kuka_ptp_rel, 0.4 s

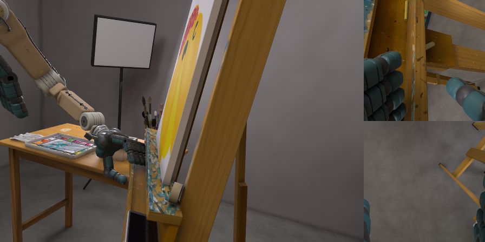R joints 85 -7 32 14 -109 -61, 656 54 437, 0 0 -100, 0 100 0, 156, tips 0 -96 181, 43 93 184, 14 93 184, -14 93 184, -43 93 184. L joints -14 39 88 45 -10 20, 521 533 155, 90 7 -43, -35 -46 -81, 62, tips 0 46 181, 43 -42 184, 14 -42 184, -14 -42 184, -43 -42 184. Torso joints 688. Camera 1301 -21 566, -68 69 -23, 69 72 9

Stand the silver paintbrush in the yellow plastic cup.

R: PTP_REL {A1 0.13, A2 0.12, A3 -0.44, A4 0.10, A5 0.26, A6 -0.14}
L: PTP_REL {A1 -12.03, A2 13.77, A3 12.62, A4 -14.04, A5 -4.49, A6 29.91}
L: GRIP(27.2)
L: SET_thumb({thumb_x 0.0, thumb_y -11.8, thumb_z 0.2})
L: SET_index({index_x 0.0, index_y 13.3, index_z 0.1})
L: SET_middle({middle_x 0.0, middle_y 13.3, middle_z 0.1})
L: SET_ring({ring_x 0.0, ring_y 13.3, ring_z 0.1})
L: SET_little({little_x 0.0, little_y 13.2, little_z 0.1})
